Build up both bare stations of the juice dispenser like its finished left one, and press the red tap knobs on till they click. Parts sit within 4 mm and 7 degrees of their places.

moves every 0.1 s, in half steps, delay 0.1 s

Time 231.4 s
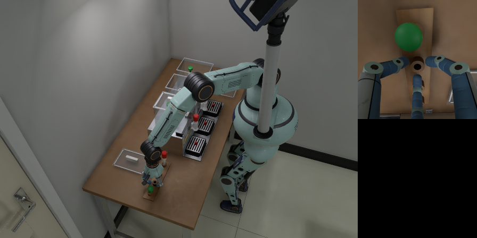C546 R462826463500600500441500581035t500474647i522512646m478512646e515707500

R508408520500516500500i505503500
R514404537499530501500
R521412552497542500500
R524426564497550500500
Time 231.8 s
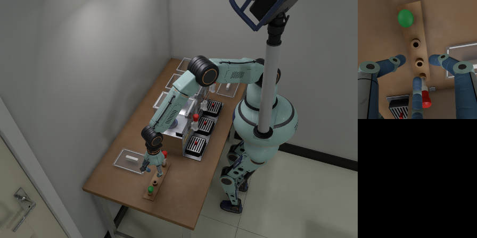C546 R464807469499600498456501590047t500468647i527516647m472516647e519690505

R527438569497554500500
R527456569496554499500
R527470569496554499500
R525488565497550500500
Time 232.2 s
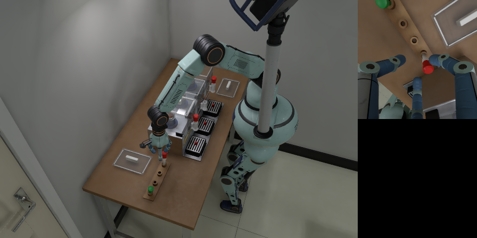C546 R470795484497600496495504600048t500468647i528516647m472516647e525672516

R521502555497544500500
R515512541499532499500
R511518525499522499500
R504512513
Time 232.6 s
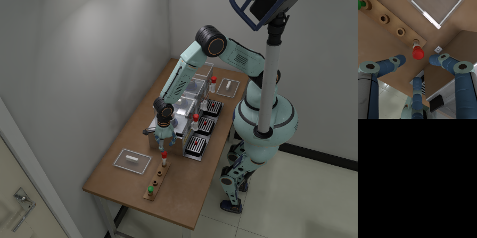C546 R474796495496600495524506597048t500468647i528516647m472516647e527666523

hold
hold
R501500499500500500500
R500502497501500499500
R496508493511500494500
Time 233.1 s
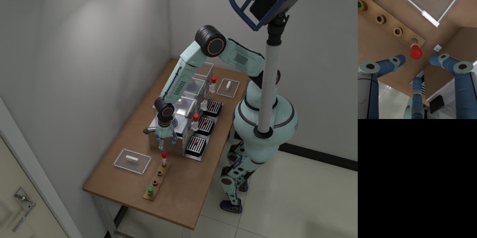C546 R475797496496600494527506596048t500468647i528516647m472516647e527667523

R493516487521500493500
R492524486521500493500
R496532490516500496500
R499538496508500497500
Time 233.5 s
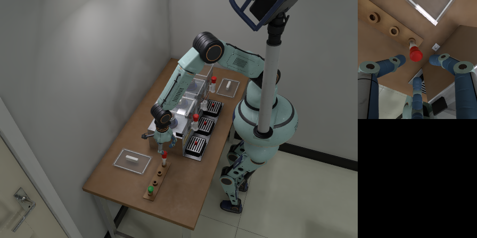C546 R474800494501600506527494596048t500468647i528516647m472516647e524672518

R501540499t500501500i499500500m501500500
R500536500t500506498i494497498m506497498
R500530500t500503500i497498500m503498500
R500518500t500506498i493496498m507496498
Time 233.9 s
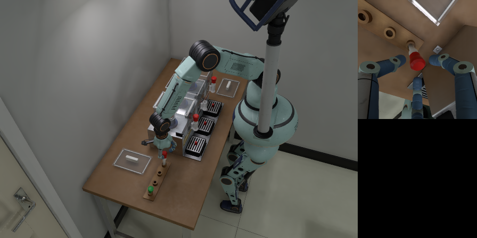C546 R474808494502599510527490596045t500470647i526515646m473516647e520679515

Rt500499501i501500501m499500501
Rm499500501
Rt500504501i497498501m503498501
Rt500512500i490495500m510494500
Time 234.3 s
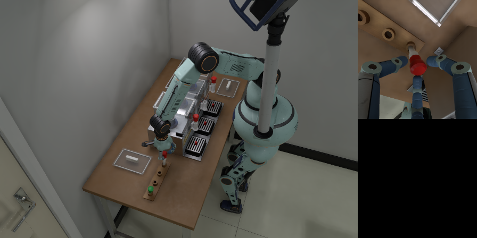C546 R474810494502599510527490596040t500472647i524514646m476514647e520680514

Rt500512500i490494500m511494500
Rt500503499i496498499m505498499
Rt500506496i490494494m510494494
Rt500512493i483490489m517490489
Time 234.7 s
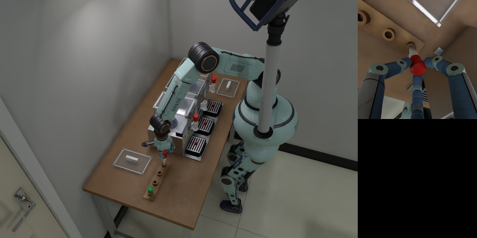C546 R474810494502599510527490596027t500479647i519511648m481511648e520680514

Rt500514493i481490489m518490489
Rt500514493i483491490
Ri483491491
hold
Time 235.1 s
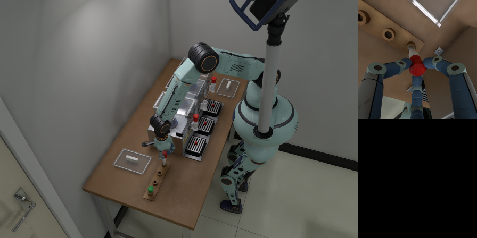C546 R474810494502599510527490596024t500480646i518510646m482509646e520680514

hold
R499500496504500499500
R497500492508500497500
R494500489511500494500
R494500489511500494500
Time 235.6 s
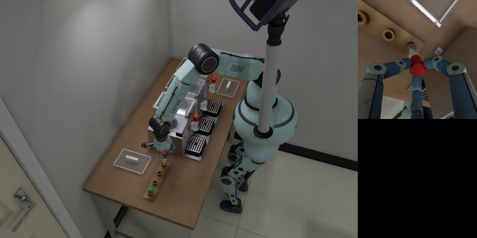C546 R473810493503599512527488596024t500480646i518510646m482509646e519682513

R494500489510500496500
R496500490510500496500
hold
hold
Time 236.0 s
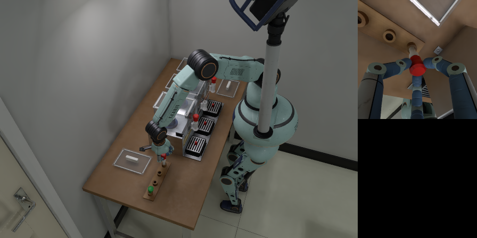C546 R472810491507598520526479594024t500480646i518510646m482509646e519686509

R500500500
hold
Rt500517492i479488488m523489487
R500502500t500527484i467481475m534482474
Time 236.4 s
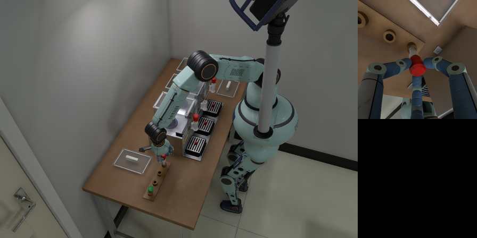C546 R472810490507597521526477594024t500480646i518510646m482509646e519686509

R500504500t500533478i461478466m540479465
R500508500i461478465
R500510500
R500512500t500531479i461477465m539478465
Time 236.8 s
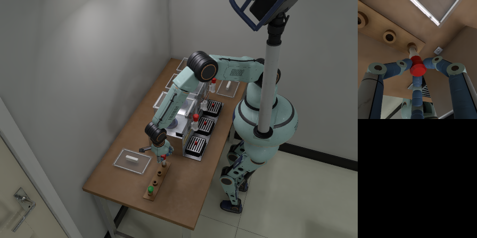C546 R472811490507597521526477594023t500482645i517510645m483510645e518687509

R500516500t500530480
R501520501
R501524501
R501528501
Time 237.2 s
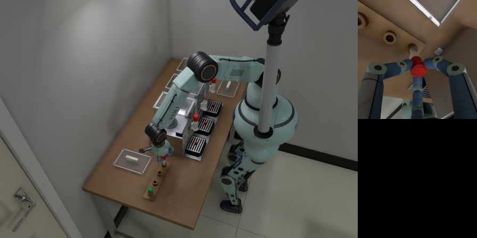C546 R472811490507597521526478594022t500483644i517511645m483510645e518688508

R501532501
R503536503
R503540503
R496502499500500500500
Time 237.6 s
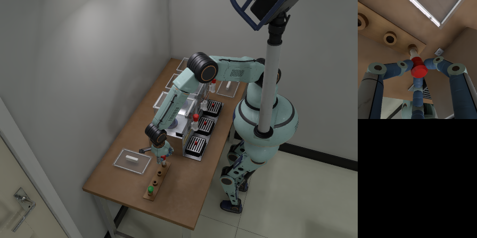C546 R472812490507597521526478594022t500484643i517512645m483512644e518688508

hold
hold
hold
hold
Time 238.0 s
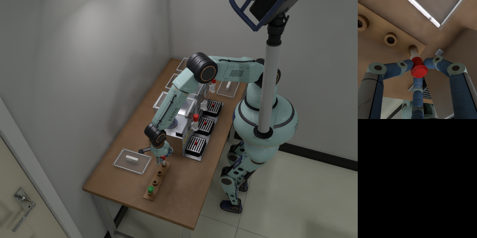C546 R471812490507597522526477594022t500484643i518511645m483511644e518688508

R500504500
R500502500t500528482i462478468m537478469
R500484500t500526484i465480472m535479473
R499460501t500524486i466481475m533480476
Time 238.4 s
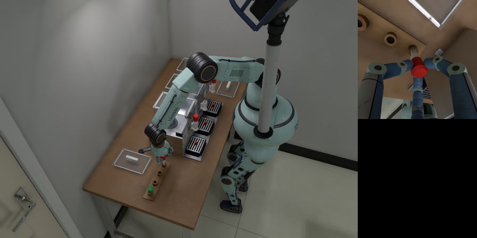C546 R472812490507597521526478594022t500483643i518511645m483511645e518688508

R500440500t500523487i468482477m532481478
R500434500t500522487i469482478m531482478
R500452500i470483479m531482479
R500474500t500522487m530483479
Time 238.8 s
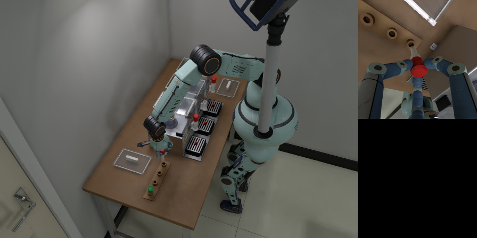C546 R471799490506598521526478594023t500483644i518511645m482511645e521680510

Rt500522488i471483480m530483480
hold
hold
R500500500t500521488i472484481m529484481
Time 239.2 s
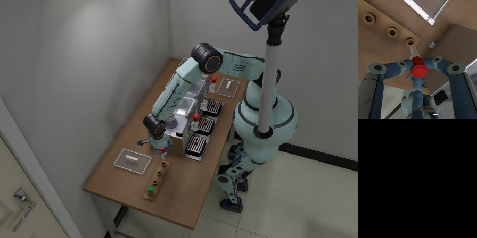C546 R471797490506597521526478594023t500483644i518510645m482511645e522678511

B500501500
B498504500
B495510500
Ri472484482 B493516500
B491521501
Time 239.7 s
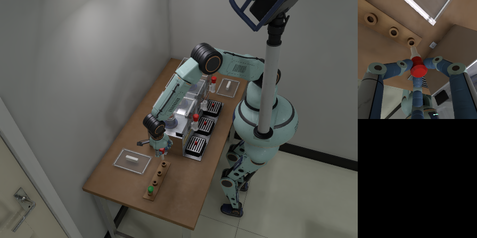C546 R471797488507598521526478594023t500483644i518510645m482511645e523678509

B489525501
B488528500
B486531500
B485534501
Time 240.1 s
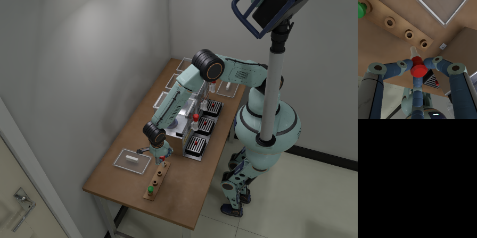C546 R472797476506597521526478594023t500483644i518510645m482511645e523678497

B484535501
B484536501
B484535501
B485534501
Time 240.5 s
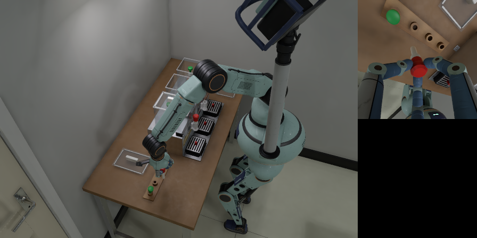C546 R473797459506597521526478594023t500483644i518510645m482511645e524678480

B486532500
B487529500
B489526501
B491521501
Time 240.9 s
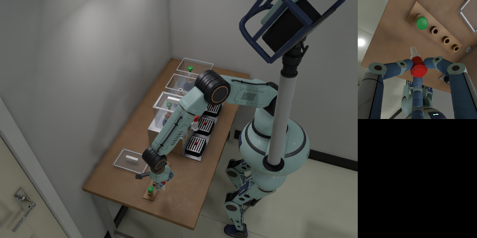C546 R474797443506597521526478594023t500483644i518510645m482511645e525678464

B493516500
B495512500
B497507500
hold
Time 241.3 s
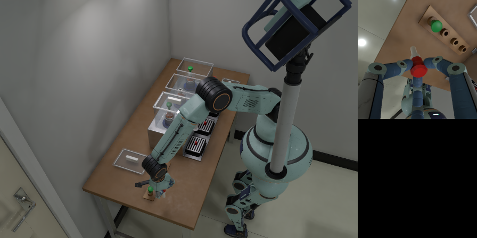C546 R474797434506597521526478594023t500483644i518510645m482511645e525678456

hold
hold
Rt500522487
hold
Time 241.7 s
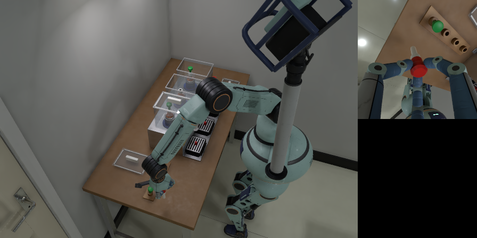C546 R474797434506597521526478594023t500483644i518510645m482511645e525678455

hold
hold
R518490513
R538478527
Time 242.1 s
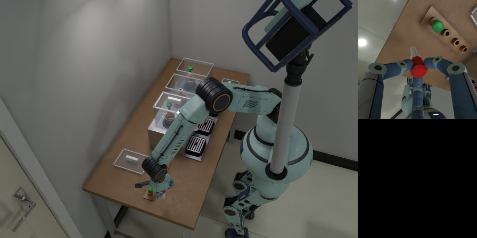C546 R474797434506597521526478594023t500483644i518511646m483511645e525678455

R555464544
R566456556
R571452562
R573454566
